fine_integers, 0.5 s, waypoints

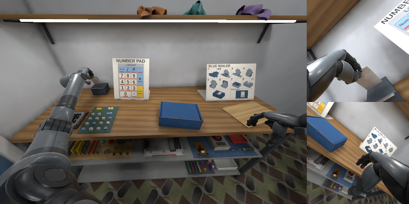R 549 -250 1018, 7 3 -100, 93 37 8, 75, tips 16 1 124, 28 92 125, 6 92 125, -13 40 66. L 642 804 1051, 66 34 -67, -60 -30 -74, 0, tips 16 -43 122, 24 -54 124, 6 -54 123, -14 -42 57. Base. Head 24 36. Camera 131 36 1359, 74 33 -58, 41 -91 0
54854,-24988,101782,17395,25580,975,7463,1649,102,12363,2771,9214,12475,560,9217,12472,-1313,4048,6638,64231,80414,105088,-20195,12461,-5442,0,1635,-4273,12170,2410,-5374,12395,560,-5445,12317,-1351,-4232,5674,0,0,0,4208,6203

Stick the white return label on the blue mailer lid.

54817,-25010,101794,17393,25577,984,7461,1662,181,12359,2806,9228,12475,560,9234,12473,-1335,4053,6589,59662,73364,107474,-20044,12810,-5661,0,1944,-6056,11377,2310,-4076,11798,560,-4549,11825,-1340,-4238,5663,15,0,-4,4182,6216
